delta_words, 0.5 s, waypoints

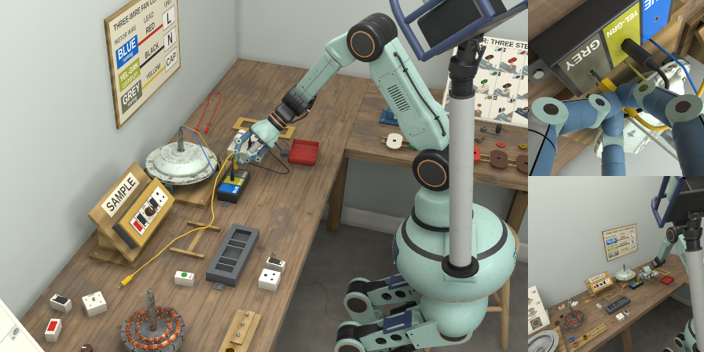R -40 1036 1577, -67 68 -30, -63 -74 -24, 0, tips 0 -3 143, 9 3 145, -10 2 145. Base. Camera 1894, 2 57 82, 100 -3 0

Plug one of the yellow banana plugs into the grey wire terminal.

R right 1 down 17 away 1 open 28t500519486i469485474m531485474
